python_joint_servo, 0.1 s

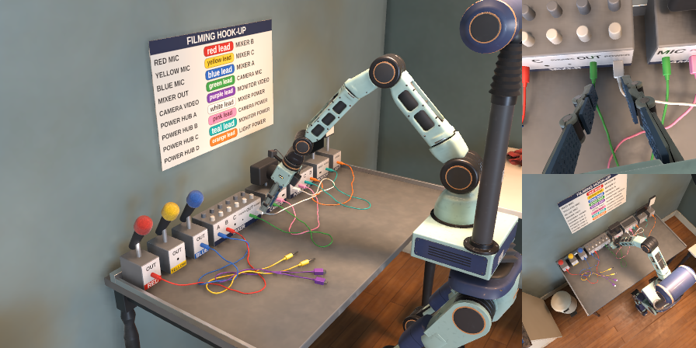R joints -7 36 6 104 -18 12 16, 640 126 89, 47 9 -88, 20 -98 0, 38. Torso joints 333. Base. Camera -370 1453 899, 57 -73 -39, -79 -61 -3
arm.servo_j([-0.120, 0.625, 0.111, 1.821, -0.316, 0.205, 0.283])
arm.gripper.move(0.038)
torso.move(0.333)
base.move(0.000, 0.000, 0.000)

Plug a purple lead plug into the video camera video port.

arm.servo_j([0.164, 0.622, 0.436, 1.851, -0.347, 0.291, -0.031])
